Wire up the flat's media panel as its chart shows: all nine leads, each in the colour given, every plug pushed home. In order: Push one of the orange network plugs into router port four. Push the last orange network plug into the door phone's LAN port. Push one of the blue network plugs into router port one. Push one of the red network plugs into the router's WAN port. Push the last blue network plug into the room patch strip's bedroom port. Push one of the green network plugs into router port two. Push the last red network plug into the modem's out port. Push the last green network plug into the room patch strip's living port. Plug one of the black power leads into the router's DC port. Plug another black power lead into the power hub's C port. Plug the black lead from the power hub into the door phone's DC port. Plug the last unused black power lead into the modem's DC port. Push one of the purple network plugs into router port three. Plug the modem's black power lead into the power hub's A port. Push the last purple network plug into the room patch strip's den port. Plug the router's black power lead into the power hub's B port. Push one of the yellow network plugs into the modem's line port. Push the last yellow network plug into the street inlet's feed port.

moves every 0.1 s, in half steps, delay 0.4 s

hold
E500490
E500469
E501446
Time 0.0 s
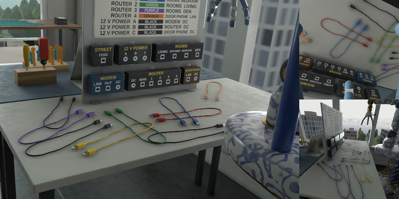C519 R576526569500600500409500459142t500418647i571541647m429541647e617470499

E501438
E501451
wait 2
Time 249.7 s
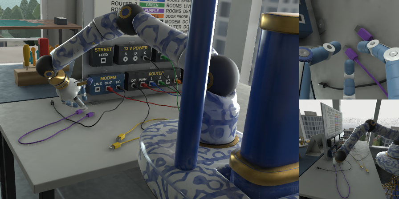C519 R440615566532571563468571437030t500477647i520512647m480512647e489527520

R496520507
R499514502
R500510500
R500508500
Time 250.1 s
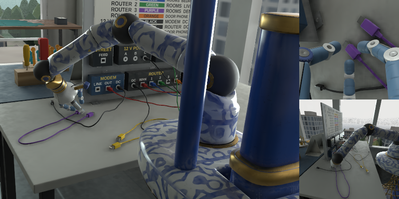C519 R437621571532571563468571437030t500477647i520512647m480512647e486534520

R500508500
hold
Ri499502501m499503501
Ri499503501m499504501
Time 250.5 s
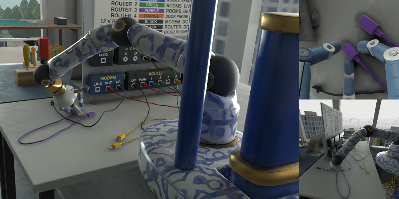C519 R437623571532571563468571437029t500477647i520511646m481510646e485537520

Rt500503500i497502501m502502501
Rt500505500i495500500m504500501
R502506501t500505500i495500500
Rt500505500i495499500m504500500
Rt500505500i496500501m504500501
R500504500t500505500i496500501m504500501
Rt500505500i500502501m500503501
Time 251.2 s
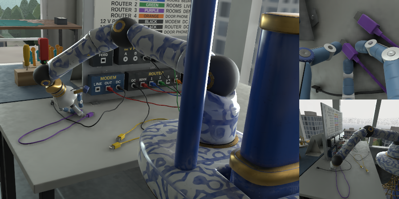C519 R436624571532571563468571437024t500480647i518508646m482508646e485538520

Rt500505500i500503500m499503500
R502504501t500505500
Rt500501499i496501499m504501499
R501502498t500504497i492497497m509498497
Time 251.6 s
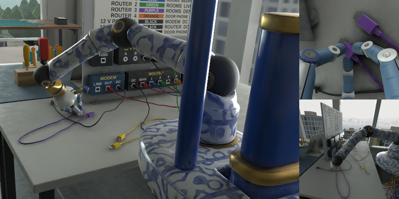C519 R436624571532571563468571437014t500486647i514506647m486505647e485538520

R501490498t500507495i487495494m514495494
R501472498t500509495i486494493m514495493
R504450495t500506497m514495493
R507438490i486495493
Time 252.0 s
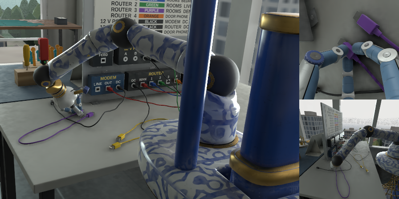C519 R437624571532570564468571437011t500490647i514506646m485506646e485538520

R511444485m514495493
R514458481t500504498
R512470483i485495493e514474502
R509480486
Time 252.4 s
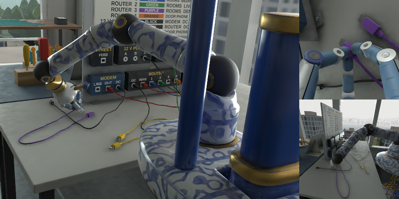C519 R437618570531571563468571437007t500493644i513505646m487505646e487533520

R504490493m515496493
Ri485496493
hold
hold
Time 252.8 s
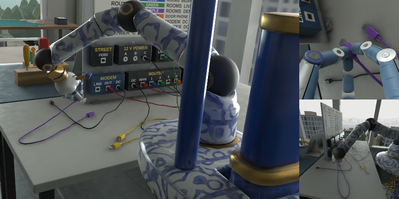C519 R439609566531571563468571437007t500493644i513505646m487505646e490524520

R520490496500498500500t500508495i479492487m521492487
R542476488500494500500t500512493i474489483m526490483
R565464479500490500500i474489482
R586456472501488498500
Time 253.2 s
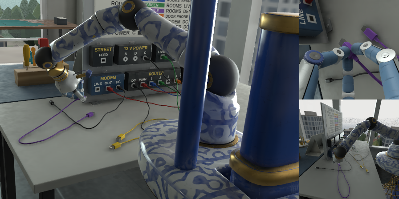C519 R440607566532571563468571437007t500493644i513505646m487505646e491523520

R594452473501486498500t500510495m526490483
R597454478501484498500i474490483
R599458491501484498500m527491482
R602462503501482498500i473490482
